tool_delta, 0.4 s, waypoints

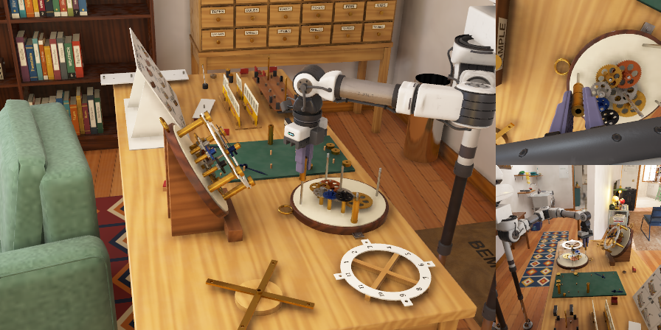R 151 715 1322, 0 100 0, 70 0 72, 15. Base. Camera 848, 1 48 88, 100 -2 0

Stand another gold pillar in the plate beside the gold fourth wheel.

R500500515500500500485 B500500500
